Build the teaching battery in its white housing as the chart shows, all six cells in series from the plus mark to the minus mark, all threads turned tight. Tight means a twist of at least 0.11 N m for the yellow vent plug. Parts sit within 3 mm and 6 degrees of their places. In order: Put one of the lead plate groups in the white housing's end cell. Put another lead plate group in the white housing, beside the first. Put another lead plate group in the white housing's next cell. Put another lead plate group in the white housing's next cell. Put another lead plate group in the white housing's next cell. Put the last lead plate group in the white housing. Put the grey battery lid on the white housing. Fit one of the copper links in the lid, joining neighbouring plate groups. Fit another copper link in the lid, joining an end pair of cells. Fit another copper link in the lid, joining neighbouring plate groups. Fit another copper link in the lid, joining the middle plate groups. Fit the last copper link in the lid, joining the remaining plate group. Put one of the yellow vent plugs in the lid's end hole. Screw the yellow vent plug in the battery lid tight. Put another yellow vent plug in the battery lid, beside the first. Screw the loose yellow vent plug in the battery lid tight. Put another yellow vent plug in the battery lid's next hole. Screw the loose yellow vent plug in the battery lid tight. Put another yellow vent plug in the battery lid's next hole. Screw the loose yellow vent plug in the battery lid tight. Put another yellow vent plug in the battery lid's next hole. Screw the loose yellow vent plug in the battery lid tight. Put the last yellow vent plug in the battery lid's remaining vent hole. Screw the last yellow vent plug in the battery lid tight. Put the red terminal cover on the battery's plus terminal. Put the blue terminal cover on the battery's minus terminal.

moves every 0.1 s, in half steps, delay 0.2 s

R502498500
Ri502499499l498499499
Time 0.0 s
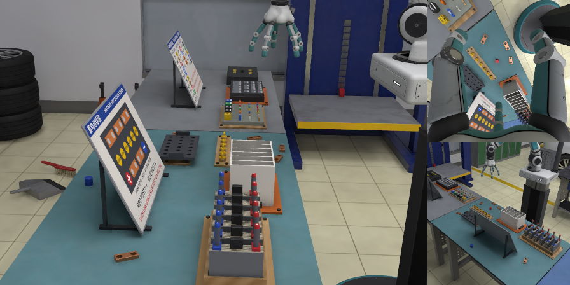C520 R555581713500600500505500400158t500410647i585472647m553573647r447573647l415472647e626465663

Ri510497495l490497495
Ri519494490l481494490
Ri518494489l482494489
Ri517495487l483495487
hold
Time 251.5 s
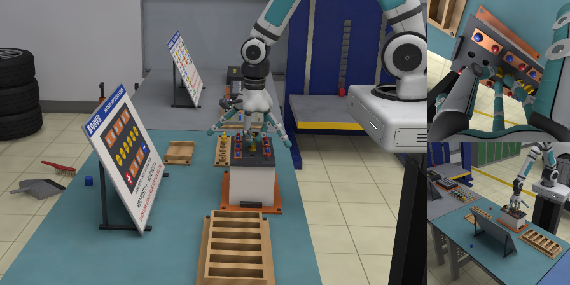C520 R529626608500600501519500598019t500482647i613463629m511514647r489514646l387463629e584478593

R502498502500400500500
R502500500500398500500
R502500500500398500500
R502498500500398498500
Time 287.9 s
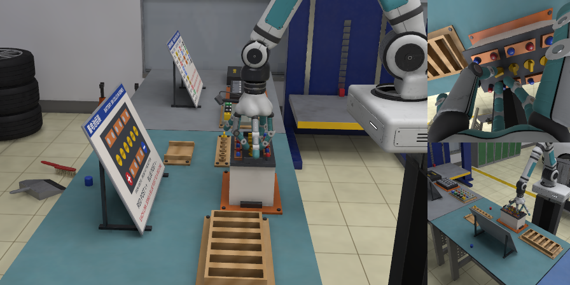C520 R529626599500600501587499549022t500482646i613463629m510515646r488516647l387463629e584478590

R502498500498396500500
R502498500498396500500
R502500502500396500500
R502500502500398500500
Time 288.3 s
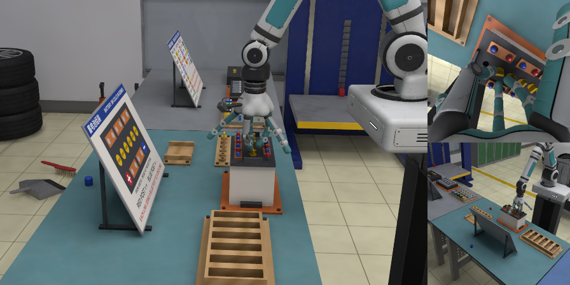C520 R529626599500600500526500596020t500482646i613463629m510515646r489515647l387463629e584478590

R502498502500398500500
R502498502500396500500
R502498500500396500500
R502498500500396500500
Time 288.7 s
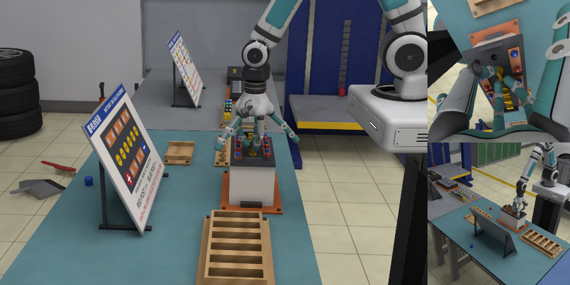C520 R529626599500600500451500587020t500482646i613463629m510515646r489515647l387463629e584478590

R502498502500396500500
R502500502500396500500
R502500502500398500500
R502504500500398500500
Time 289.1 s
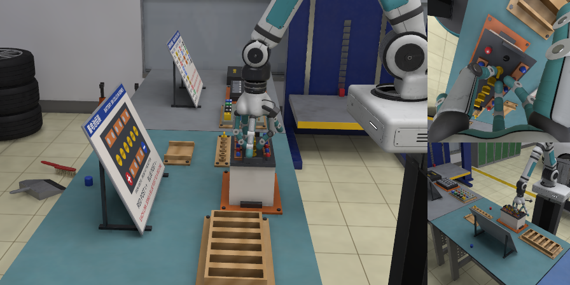C520 R529626599500600500403500526020t500482646i613463629m510515646r489515647l387463629e584478590

R502508500500404500500
R502514500500440500500
R502516502500478500500
R502510502
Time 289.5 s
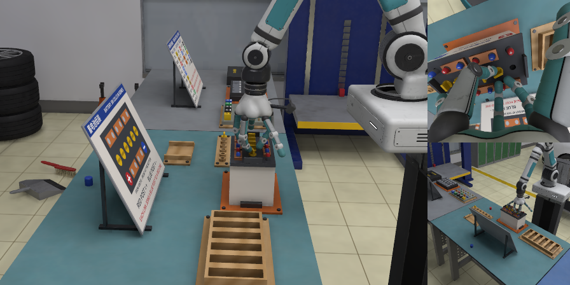C520 R529628599500600500407500463020t500482646i613463629m510515646r489515647l387463629e582479590

hold
hold
hold
hold
Rt500513497m495492497r506492496
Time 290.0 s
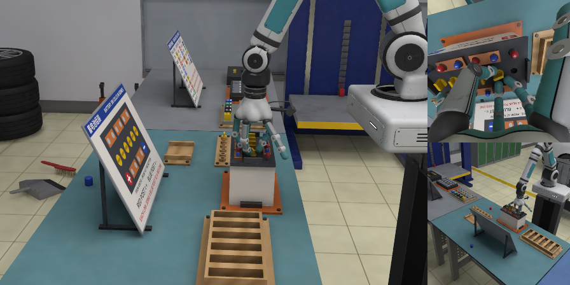C520 R529629599500600500408500461020t500482646i613463629m510515646r489515647l387463629e581479590

hold
Rt500514496m495492497r506492497
Rt500516493m494492496r506492496
Rr506492496
Rt500517491m494491495r507491494
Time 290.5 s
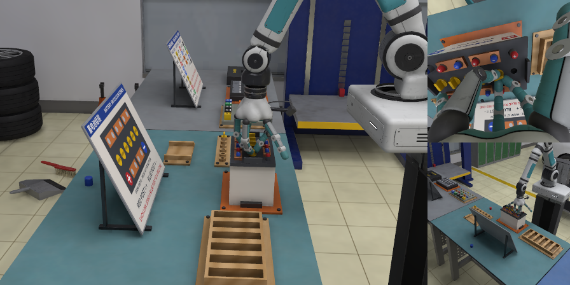C520 R529629599500600500408500461005t500492646i613463629m507510645r494509645l387463629e581479590

Rt500518490
Rr506490493
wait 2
R500502500500544500500
R500502500500586500500
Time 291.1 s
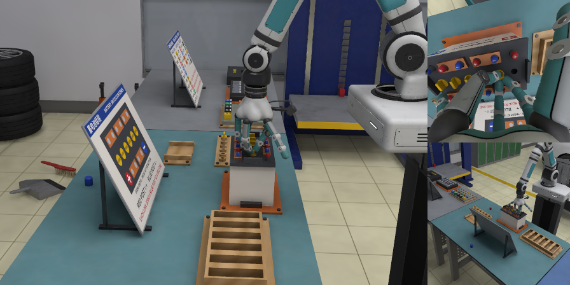C520 R529629600500600500408500461005t500494647i613463629m507512646r494510646l387463629e581479590

R500502500500600500500
R500502500500602500500
R500502500500604502500
R500502500500604502500
